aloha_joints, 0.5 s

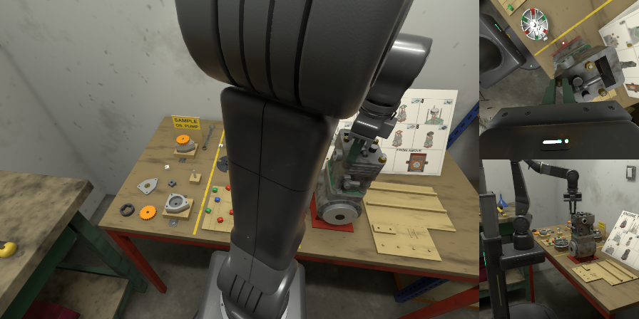R joints 24 6 97 -1 76 93, 340 -199 1131, 0 -1 -100, 89 -45 0, 12. Torso joints 474. Base. Head 9 46. Camera -90 11 1517, 69 11 -72, 15 -99 0
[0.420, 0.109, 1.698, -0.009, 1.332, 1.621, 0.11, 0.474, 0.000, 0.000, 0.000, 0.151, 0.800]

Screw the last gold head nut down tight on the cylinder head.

[0.422, 0.111, 1.697, -0.002, 1.331, 2.749, 0.00, 0.474, 0.000, 0.000, 0.000, 0.148, 0.798]
